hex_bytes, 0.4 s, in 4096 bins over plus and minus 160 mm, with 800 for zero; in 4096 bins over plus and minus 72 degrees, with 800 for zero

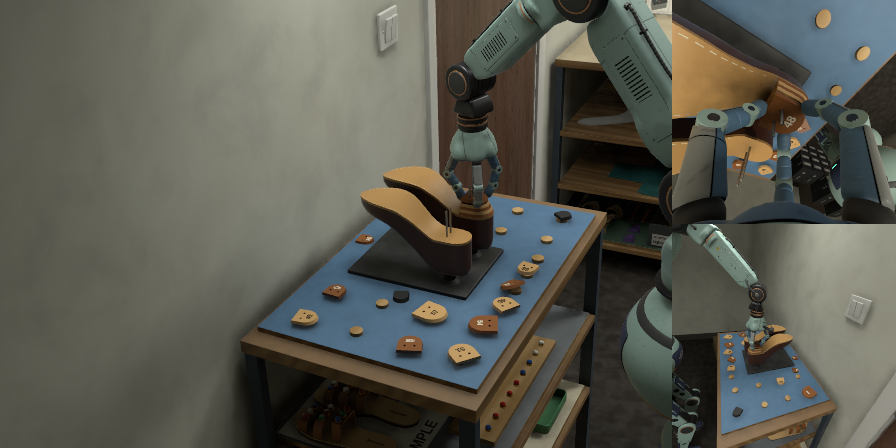R 224 837 1671, 3 100 -2, 87 -3 -50, 42, tips 0 -30 146, 26 16 146, -24 14 146. Base. Camera 1001, -3 47 88, 100 7 0

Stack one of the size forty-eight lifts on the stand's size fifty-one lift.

8047FE81F800800800CDB8007B581E86F839833793840837800800800
